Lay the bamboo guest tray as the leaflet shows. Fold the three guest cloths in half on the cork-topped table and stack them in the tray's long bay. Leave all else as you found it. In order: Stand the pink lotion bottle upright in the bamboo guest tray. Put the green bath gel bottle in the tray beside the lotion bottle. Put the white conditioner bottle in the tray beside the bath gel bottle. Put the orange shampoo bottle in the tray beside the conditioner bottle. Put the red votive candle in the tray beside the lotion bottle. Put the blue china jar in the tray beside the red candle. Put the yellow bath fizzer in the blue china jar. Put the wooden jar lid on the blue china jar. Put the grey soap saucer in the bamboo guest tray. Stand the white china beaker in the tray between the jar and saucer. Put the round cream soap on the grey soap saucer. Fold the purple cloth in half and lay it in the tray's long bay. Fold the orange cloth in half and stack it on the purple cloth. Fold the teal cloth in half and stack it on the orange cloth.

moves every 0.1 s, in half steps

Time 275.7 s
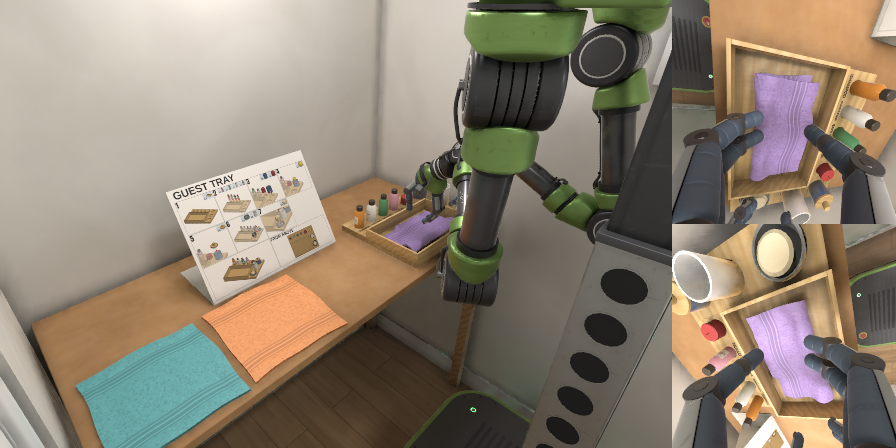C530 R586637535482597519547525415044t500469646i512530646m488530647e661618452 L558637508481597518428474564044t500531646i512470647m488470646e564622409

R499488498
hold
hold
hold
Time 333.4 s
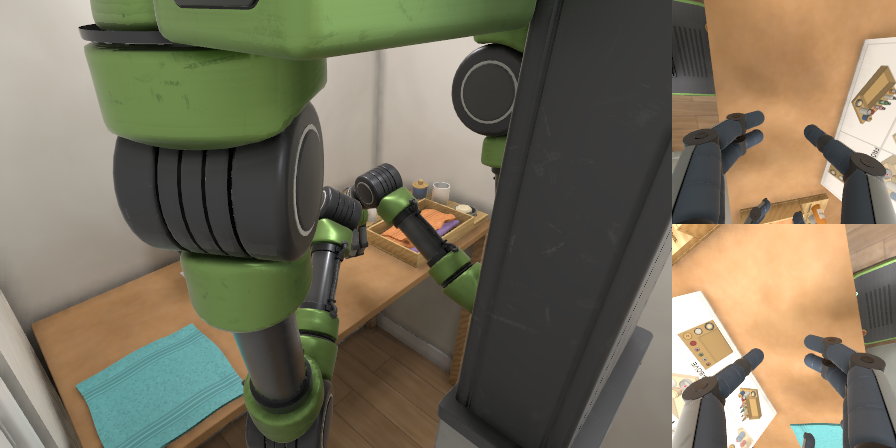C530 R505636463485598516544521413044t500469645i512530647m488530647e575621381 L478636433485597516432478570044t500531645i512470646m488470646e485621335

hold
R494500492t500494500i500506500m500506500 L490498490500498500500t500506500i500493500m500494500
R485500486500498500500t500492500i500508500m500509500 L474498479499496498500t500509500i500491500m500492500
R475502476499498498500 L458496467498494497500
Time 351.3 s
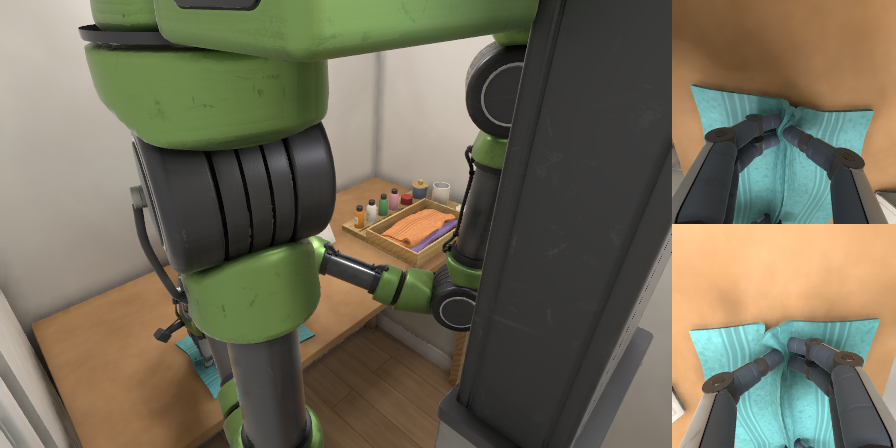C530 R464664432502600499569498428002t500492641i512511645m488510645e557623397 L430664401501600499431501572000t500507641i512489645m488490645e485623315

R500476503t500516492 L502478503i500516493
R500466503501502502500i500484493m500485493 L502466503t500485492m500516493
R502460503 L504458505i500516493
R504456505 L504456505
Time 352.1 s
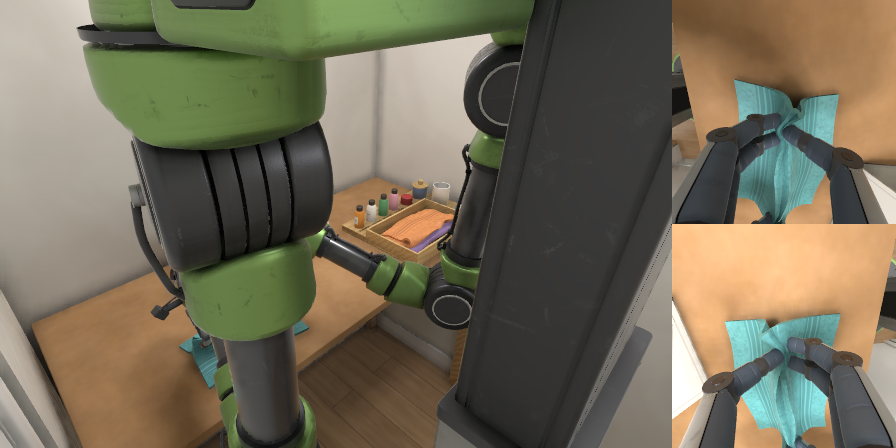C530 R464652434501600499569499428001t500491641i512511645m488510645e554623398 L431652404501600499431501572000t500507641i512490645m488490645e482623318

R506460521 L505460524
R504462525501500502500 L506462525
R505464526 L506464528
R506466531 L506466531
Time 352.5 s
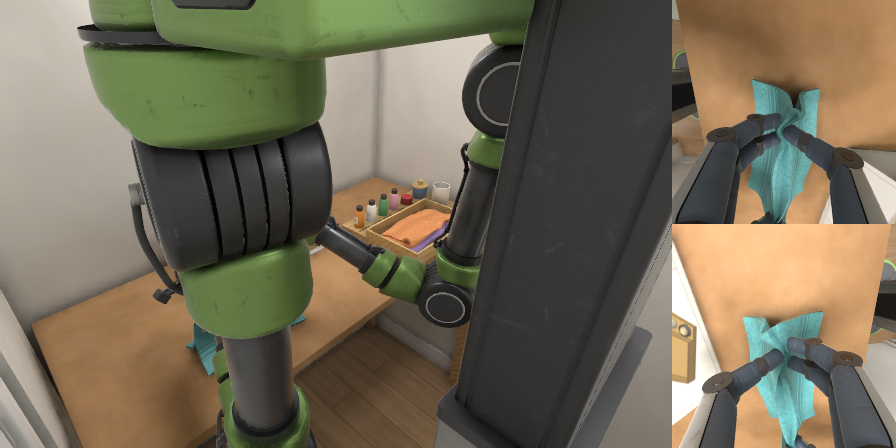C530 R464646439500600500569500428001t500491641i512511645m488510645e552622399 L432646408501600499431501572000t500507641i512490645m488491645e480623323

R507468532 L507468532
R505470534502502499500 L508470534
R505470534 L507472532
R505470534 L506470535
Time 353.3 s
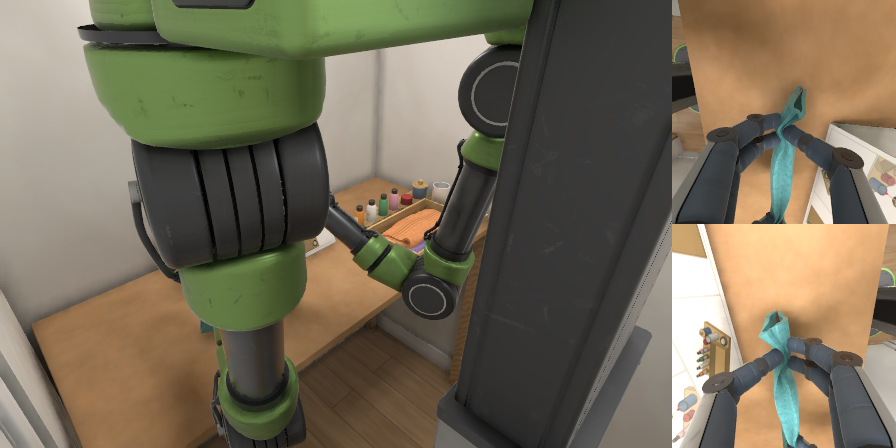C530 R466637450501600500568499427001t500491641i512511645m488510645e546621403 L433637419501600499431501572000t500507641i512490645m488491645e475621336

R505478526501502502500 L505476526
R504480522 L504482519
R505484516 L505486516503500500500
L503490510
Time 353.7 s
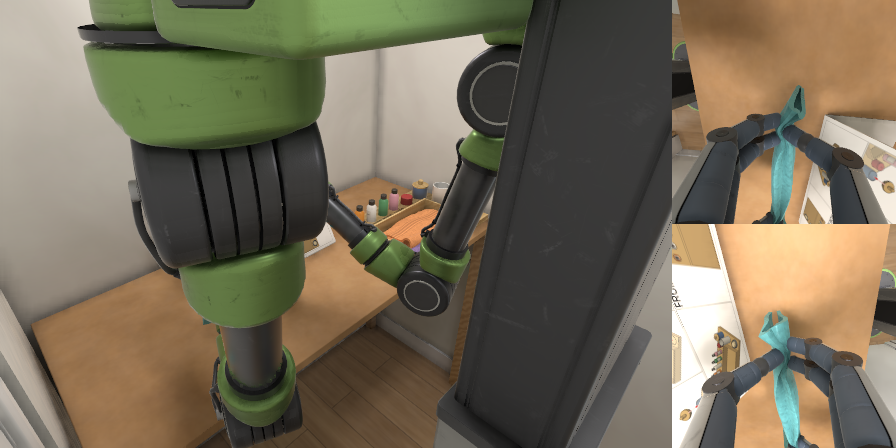C530 R466634454500600500568500426001t500491641i512511645m488510645e544621405 L434634423501600500431501572000t500507641i512490645m488491645e474620340

R502494503
hold
L502498499
hold
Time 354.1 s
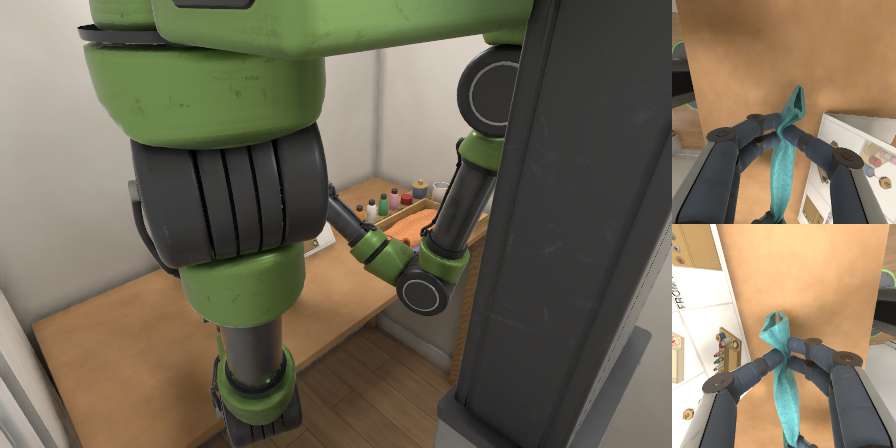C530 R466633454500600500568500426001t500491641i512511645m488510645e544621405 L434633423501600500431500572000t500507641i512490645m488491645e473620341

hold
hold
hold
R499500496 L500500497
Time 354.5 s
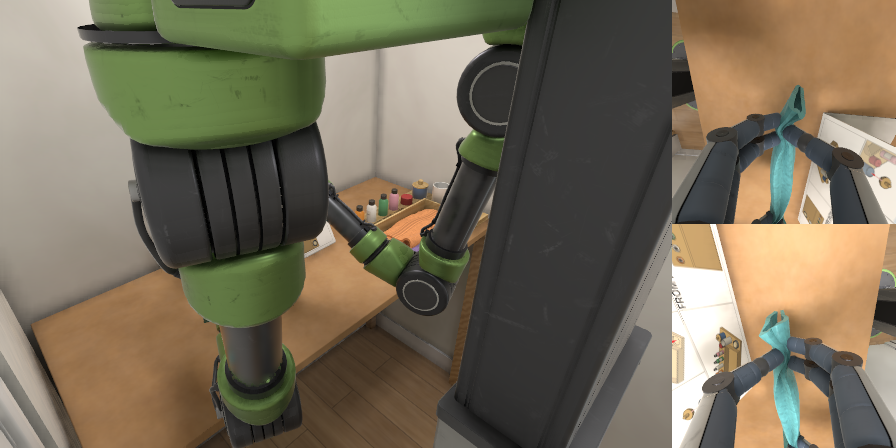C530 R466633454500600500568500426001t500491641i512511645m488510645e544621405 L434633423501600500431500572000t500507641i512490645m488491645e473620341

hold
hold
hold
hold
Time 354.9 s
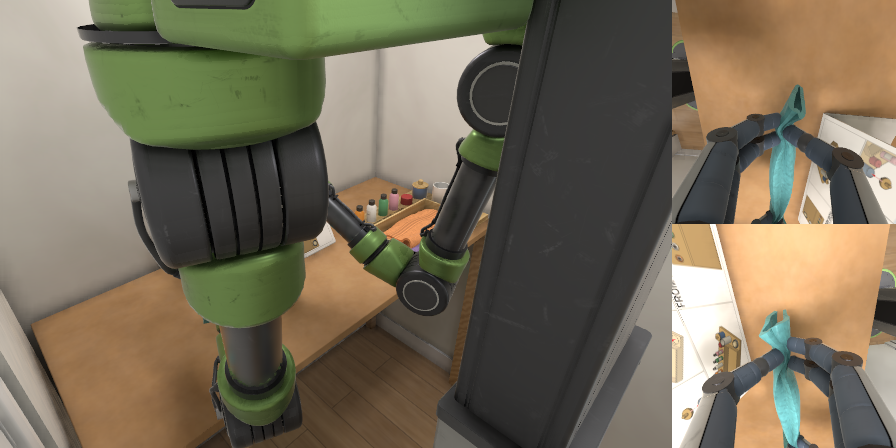C530 R466634454500600500568500426001t500491641i512511645m488510645e544621405 L434634423501600500431500572000t500507641i512490645m488491645e474620340

hold
hold
hold
hold
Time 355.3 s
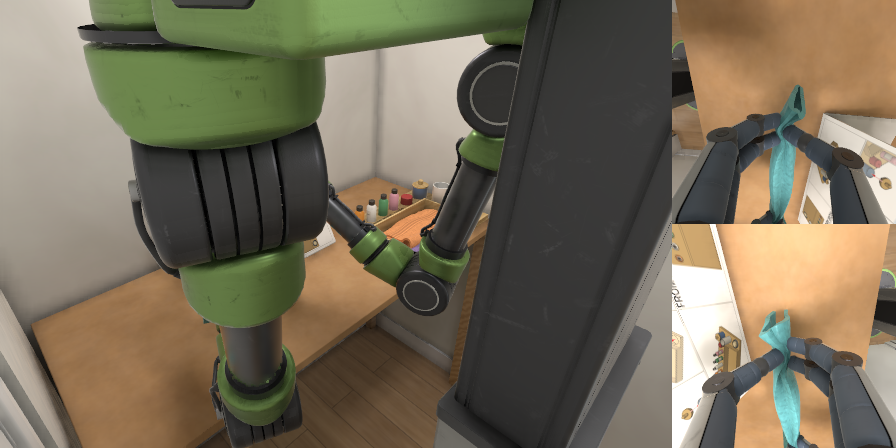C530 R466634454500600500568500426001t500491641i512511645m488510645e544621405 L434634423501600500431500572000t500507641i512490645m488491645e474620340

R505502496 L504502495
R507506492501500502500 L507508490501500502500
R513512488502500503500 L512514486502500503500
R517518482 L517518482504500505500
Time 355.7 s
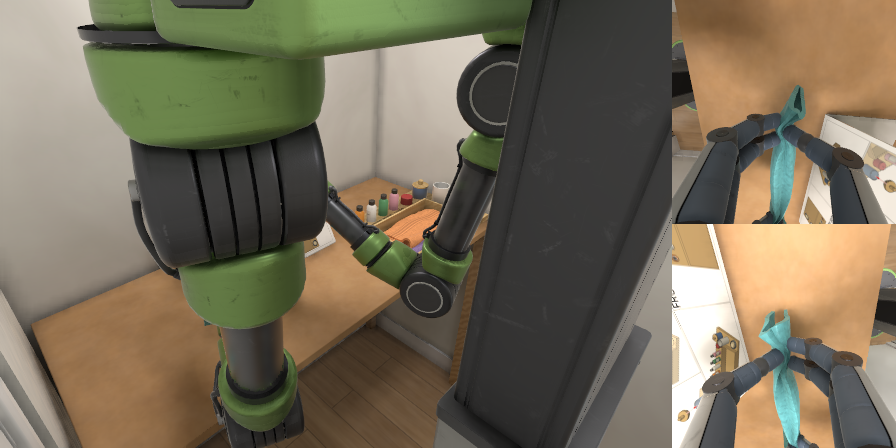C530 R467635453499600501568501426001t500491641i512511645m488510645e545621404 L435635422500600501431499572000t500507641i512490645m488491645e474621338

R522524479504500505500 L522522479504500505500
R522526476506500505500 L522526476504500505500
R524530475506500505500 L524528475506500505500
R525530474506500505500i500484493 L525530474506500505500
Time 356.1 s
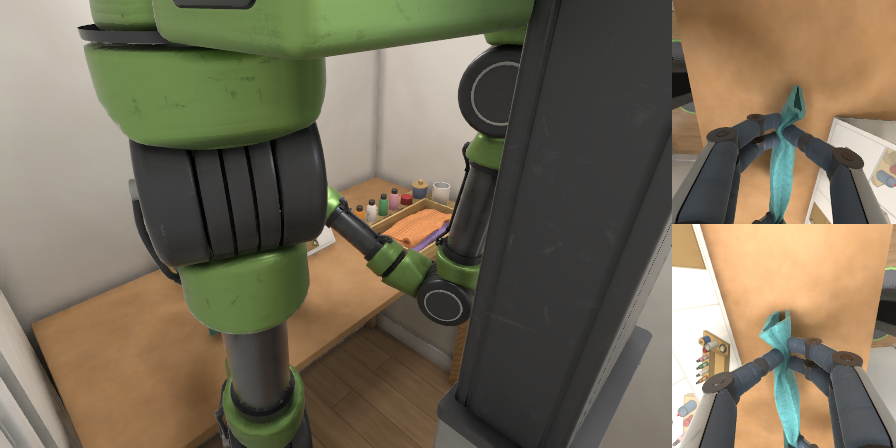C530 R470639449497600504568505426001t500491641i512511645m488510645e553622400 L438640419497600504431495572000t500507642i512490645m488491645e477622331

R525530474505500506500 L527530472506500505500
R527530472506500505500 L526530471506500505500t500483491
R527530472506500505500 L526530471506500505500
R526530471506500505500 L527530472506500505500
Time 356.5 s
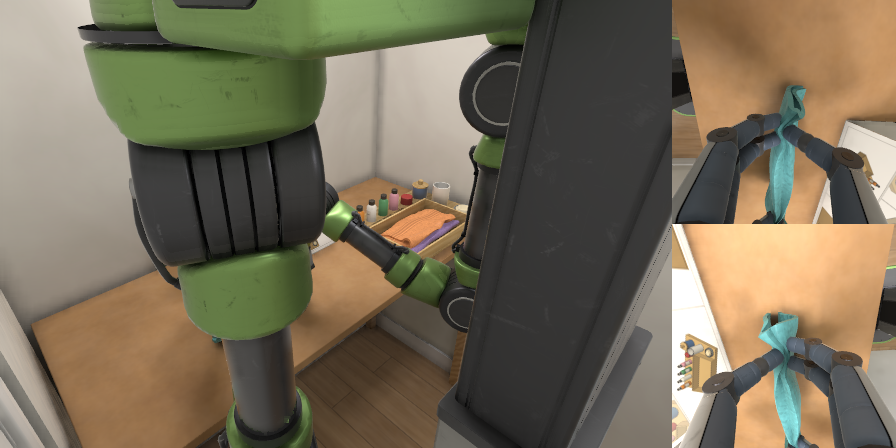C530 R474645445494600507567510427001t500491641i512511645m488509645e562623396 L442645414494600507431491572000t500508642i512490645m488491645e481623322

R527530472505500506500i500484493 L527530472505500506500
R527530472505500506500 L527530472505500506500
R527530472505500506500 L527530472506500505500
R527530472506500505500 L527530472506500505500
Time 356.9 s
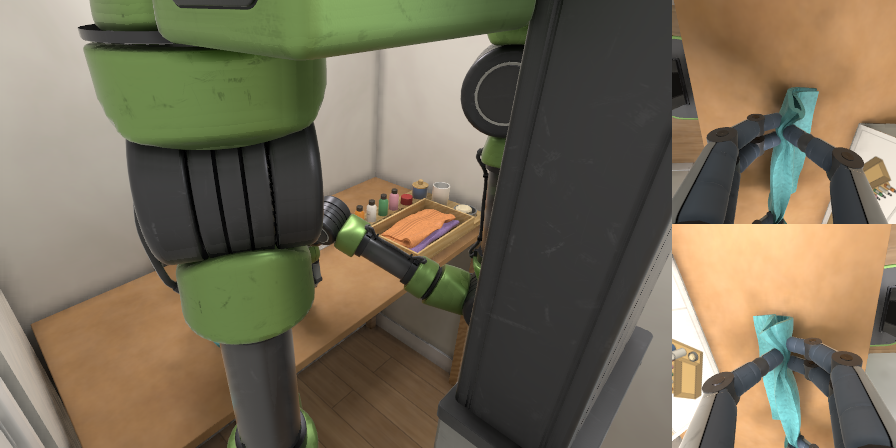C530 R478650441490599510567514427001t500491642i512510645m488509644e571622392 L446650410490599510431486572000t500508642i512490645m488491645e483623313

R527530472506500505500 L527530472506500505500
R527530472508500507500 L527530472506500505500
R526530471508500507500 L526530471506500505500
R527530472506500505500t500517491 L526530471508500507500
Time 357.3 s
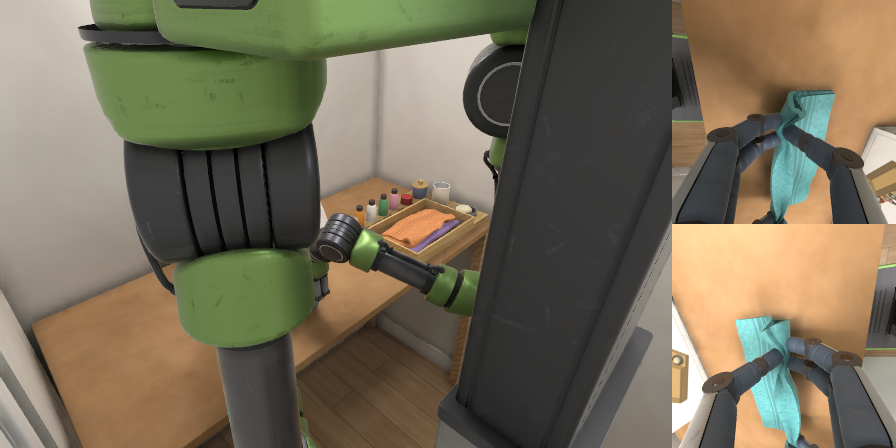C530 R482655437487598514566519428001t500491642i512510645m488509644e581621390 L451655406488598514432482571000t500508642i512490645m488491645e485622304

R527530472505500506500 L527528472508500507500
R527530472505500506500 L527528472506500505500
R524526475505500506500 L524526475505500504500
R520522477505498504500 L520524477504500505500
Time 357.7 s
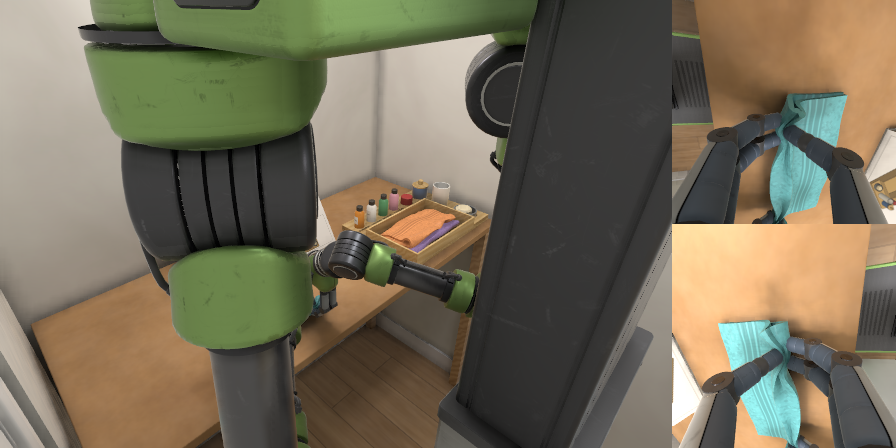C530 R486659432484597517566523428001t500491642i512510645m488509644e589618389 L454659402484597517433477570000t500508642i512491645m488491645e485620295

R517518482505500504500 L517520482504500505500
R514514485 L514516485
R510510490
hold
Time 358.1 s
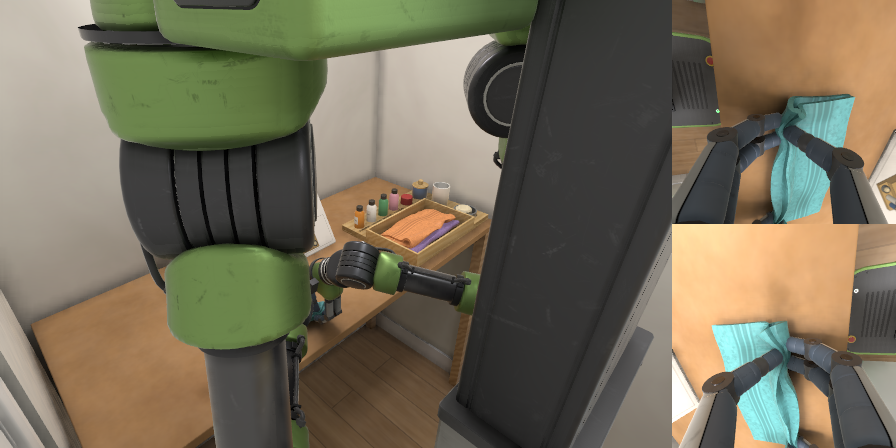C530 R488662430483597519565526429001t500491642i512510645m488509644e594617389 L456662400483597518433475570000t500508642i512491645m488491645e484619291

L503502498
hold
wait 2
R498496501 L498494501
R495490506499500498500 L495490506
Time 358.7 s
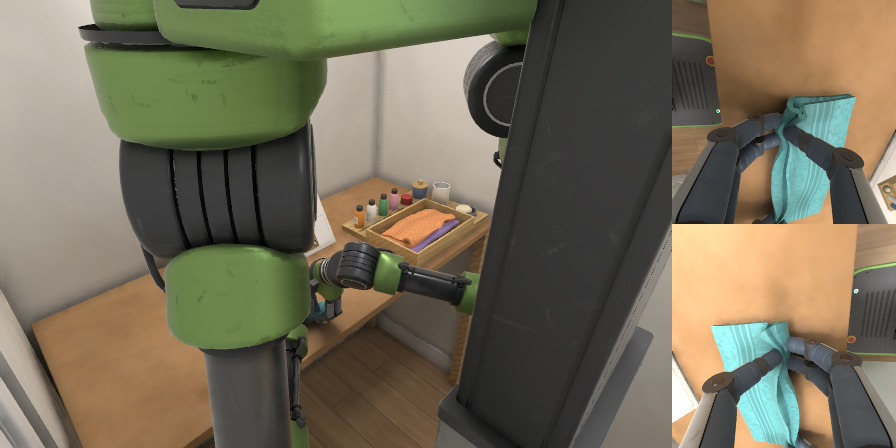C530 R488662430483597519565526429001t500491642i512510645m488509644e594617389 L456662400483597518433475570000t500508642i512491645m488491645e483619291

R491482512 L491484512499500498500
R489478516496500498500 L489478516498500497500
R486472518495500496500 L486472518496500495500
R484468522495502496500 L484466522494500495500
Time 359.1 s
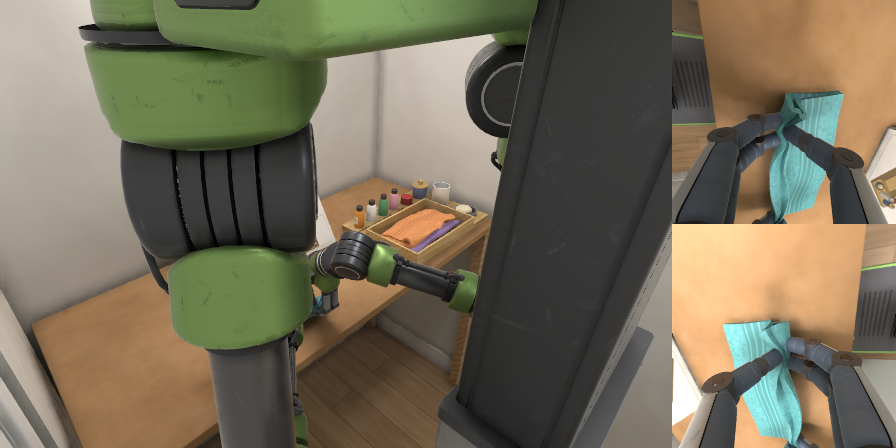C530 R487658433484597517566523428001t500491642i512510645m488509644e590618389 L455658402485597517433477570000t500508642i512491645m488491645e484620295

R480462527494502495500 L479462526494500495500
R477458530494502495500 L477456530494500495500
R477454532492502493500 L477454532492500493500
R475452534492502493500 L475452534492500493500
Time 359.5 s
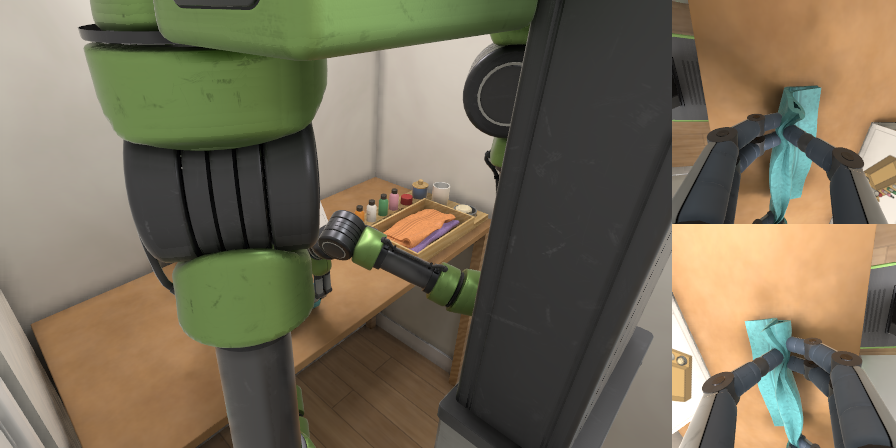C530 R483652438488598513565518427001t500491642i512510645m488509644e582620389 L451651407488598513432483571000t500508642i512490645m488491645e484622304

R476450535492502493500 L476452535492500493500
R477450537492504493500 L477452537492500493500
R484452539494504492500 L481452539492500493500
R488452541494506492500 L488452541494500495500
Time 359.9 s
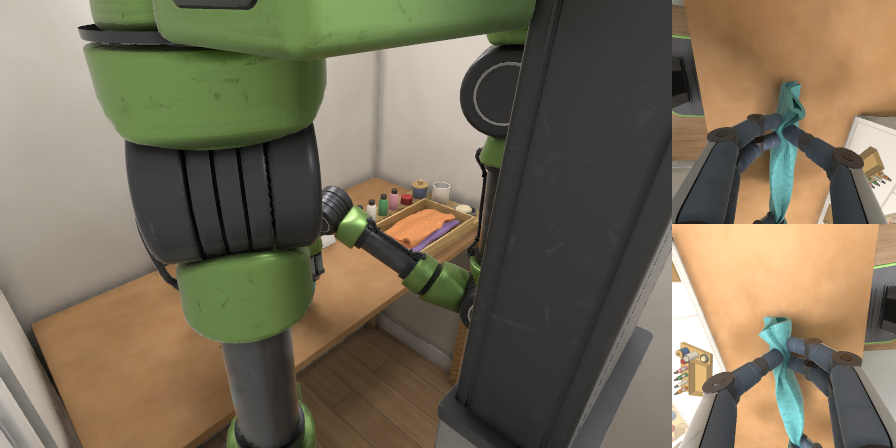C530 R479644444492599509565512425001t500491642i512510645m488509644e570622392 L447644413492599509431488572000t500508642i512490645m488491645e482623316

R495454544494506495500 L493454545494500495500
R499456546494508495500 L500456547495500494500
R506458548495510496500 L506458548495500494500
R510460550496510495500 L511460549
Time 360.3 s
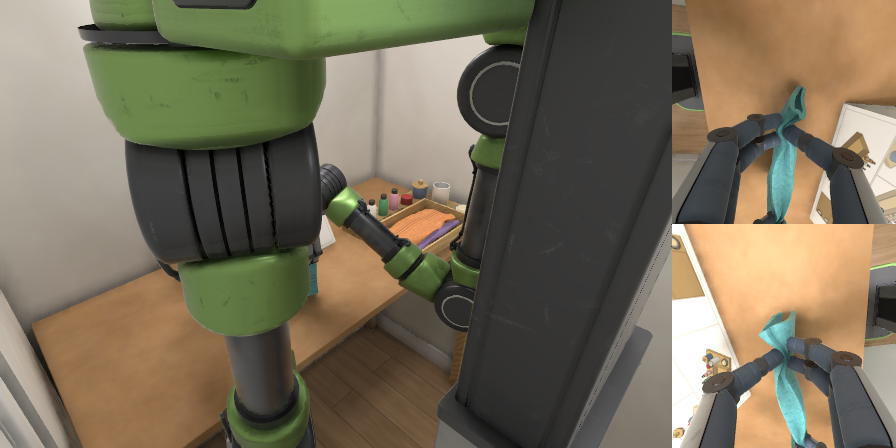C530 R479637452495600506561508421001t500491641i512510645m488509644e560623397 L447637421495600505431493572000t500508642i512490645m488491645e480622329

R515464551498512497500m500485493 L515464551496500498500
R521466552498512497500 L518466551498500497500
R523468550496512498500 L522468553498500497500
R523468550496512498500 L523468550498498497500
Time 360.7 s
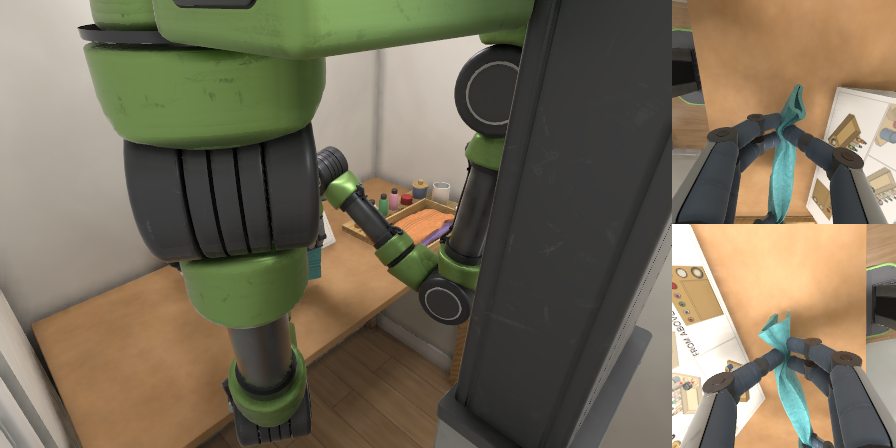C530 R482631460497600504556505417001t500492641i512511645m488509645e554622401 L450632430497600504431495572000t500508642i512490645m488491645e478620340

R523468550498512497500 L524468552498500497500
R524470552498512497500 L523468550498500497500
R523470550498512497500 L523468550498500497500
R521470549498512497500 L523470548
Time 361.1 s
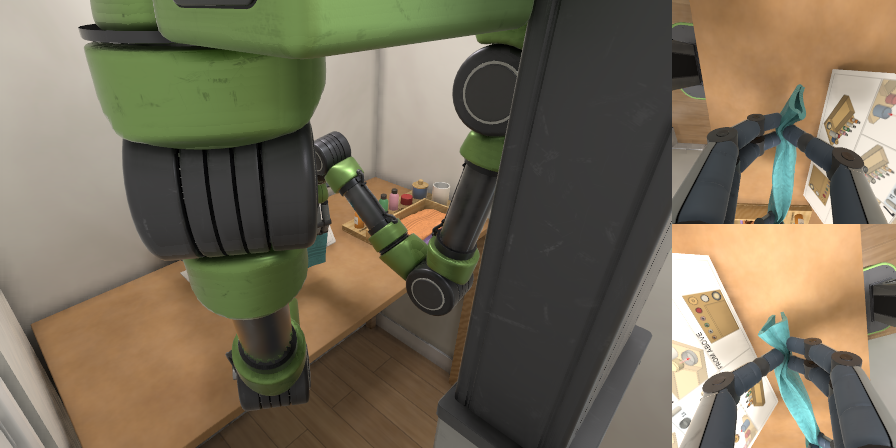C530 R486627469499600502551503414001t500492641i512511645m488509645e549622406 L454627438499600502431498572000t500507642i512490645m488491645e477617351

R521472544498512497500 L521472544498500497500
R519474538499510498500 L519474538
R517478532499510498500 L515478534
R513480528499508498500 L513480528499500498500
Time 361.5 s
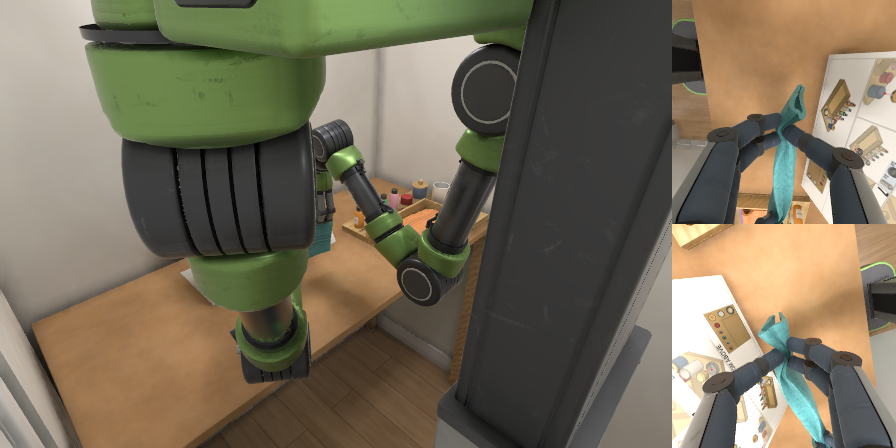C530 R489623476500600501546501411001t500492641i512511645m488510645e546620411 L457623445500600501431499572000t500507642i512490645m488491645e477614359

R511484522499506498500 L511484522
R509486518499504498500 L509488516
L506492511
hold
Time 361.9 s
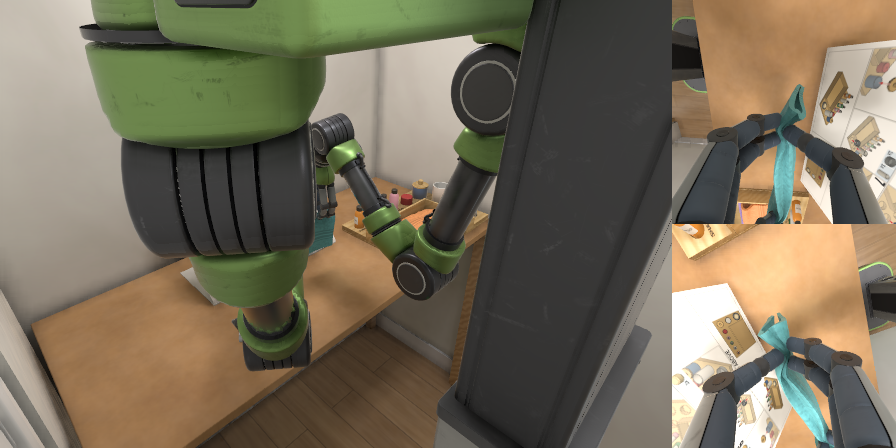C530 R490621479500600500544500410001t500492641i512511645m488510645e544620414 L458621448500600500431500572000t500507642i512490645m488491645e477612363

hold
L500498497
hold
hold
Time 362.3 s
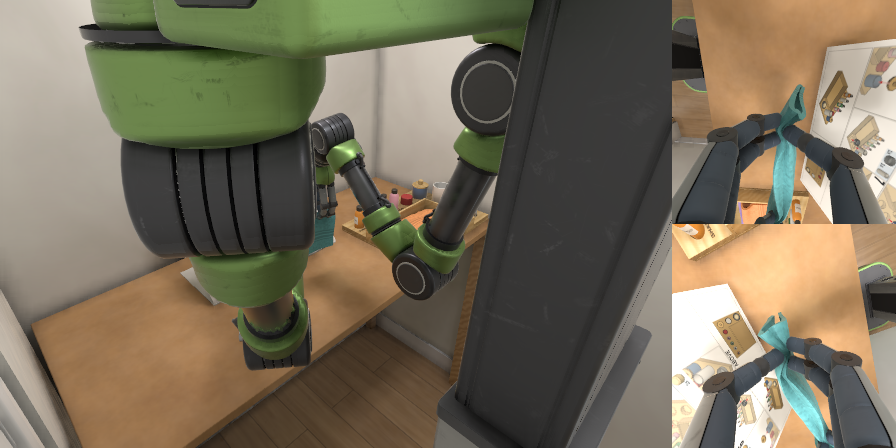C530 R490621479501600500544500410001t500492641i512511645m488510645e544619414 L458621448500600500431500572000t500507642i512490645m488491645e478612363

hold
hold
hold
hold
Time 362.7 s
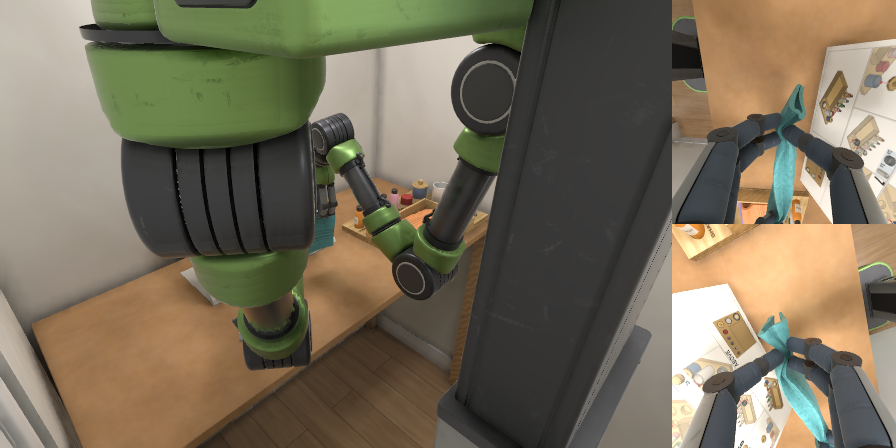C530 R490621479501600500544500410001t500492641i512511645m488510645e544619414 L458621448500600500431500572000t500507642i512490645m488491645e478612363

B500497500
B500490500
B500482500
B500473500
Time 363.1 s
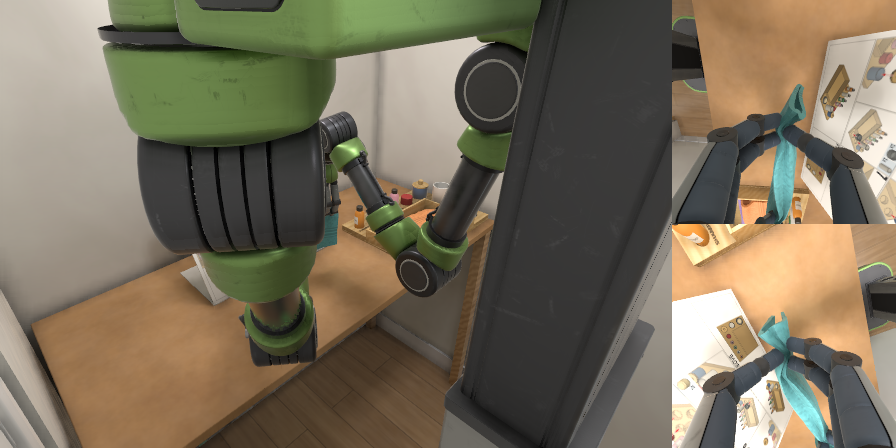C530 R493621482501600500544500410001t500492641i512511645m488510645e547619417 L461621451501600501431500572000t500507642i512490645m488491645e480612366

B500466500
B500459500
B499453500
B499447500
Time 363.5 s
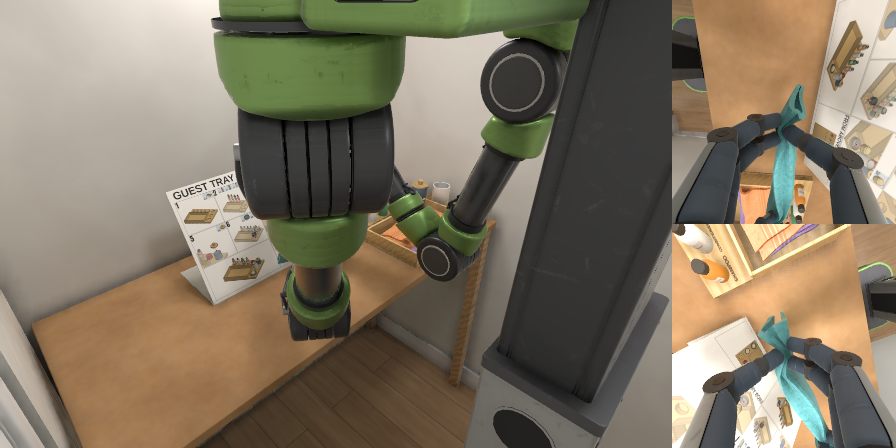C530 R507621495501600500544500410001t500492641i512511645m488510645e559619429 L475621465500600500431500572000t500507642i512490645m488491645e493612378

B500443500
B500439500
B500436500
B500435500
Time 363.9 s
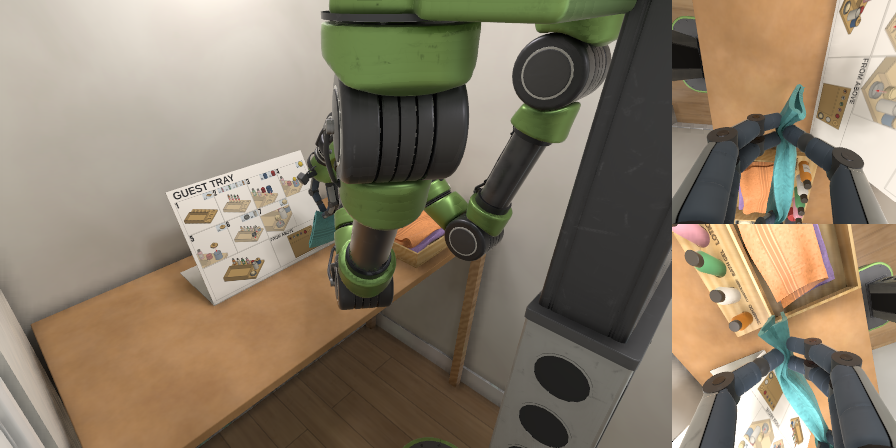C530 R527621514501600500544500410001t500492641i512511645m488510645e578619447 L495621483500600500431500572000t500507642i512490645m488491645e512612396

B500434499
B499435499
B499436500
B499439500
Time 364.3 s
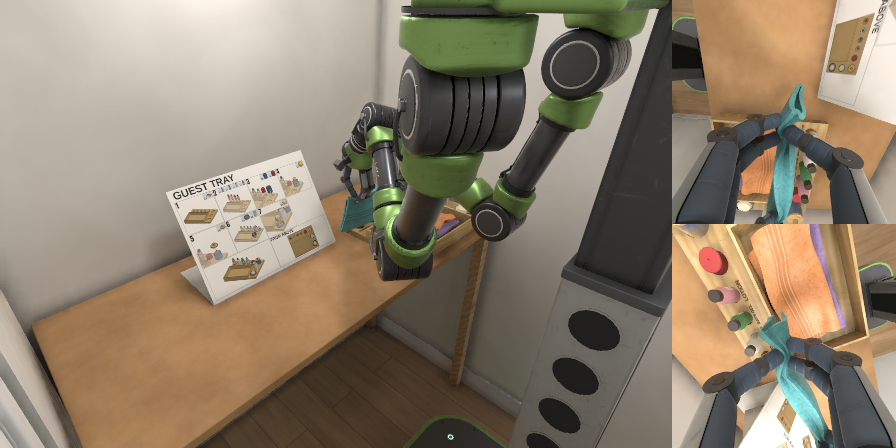C530 R548621534500600500543500410001t500492641i512511645m488510645e599619467 L516621503500600500431500572000t500507642i512490645m488491645e532612415

B500443500
B500447500
B500452500
B500459500
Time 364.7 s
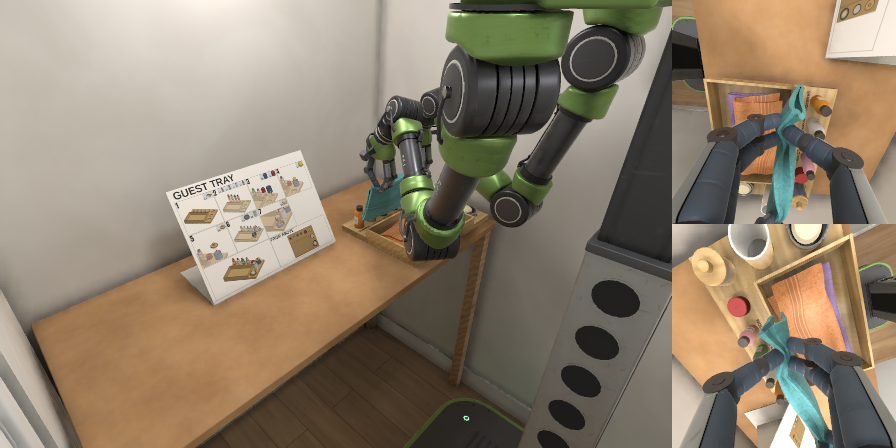C530 R562621548500600500543500410001t500492641i512511645m488510645e615619483 L530621517500600500431500572000t500507642i512490645m488491645e549612432

B500466500
B500473500
B500481500
B500489500
